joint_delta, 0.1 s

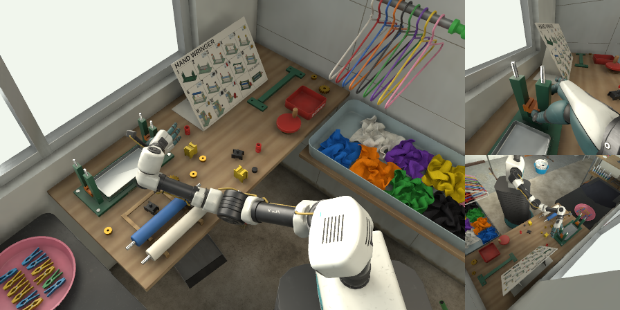R joints 62 28 51 -38 -86 118, 591 -655 91, 42 -50 -76, -65 -75 12, 63, tips 25 37 125, 21 76 127, 4 153 102, -17 145 97, -38 123 86. Torso joints 194. Base. Camera 355 350 1255, -4 -62 -78, -100 6 0

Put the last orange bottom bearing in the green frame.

R482496484501519527485t500511497i500488498m500500500l500501499 B500500500
